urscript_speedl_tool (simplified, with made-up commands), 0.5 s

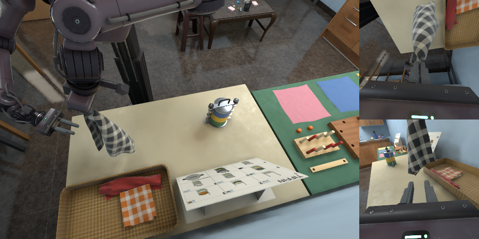R -450 650 333, 95 22 -22, -23 0 -97, 24. L -274 425 289, -39 92 8, -9 5 -100, 3. Base. Camera 844, 1 86 51, 100 -1 0

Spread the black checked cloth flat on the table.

right: speedl(in_tool([0.004, 0.011, 0.004, 0.11, 0.02, -0.04]), a=5)
right: rq_move(199)
left: speedl(in_tool([0.008, -0.013, -0.001, 0.13, 0.23, 0.56]), a=5)
left: rq_move(255)
set_base([0.000, 0.000, 0.000])
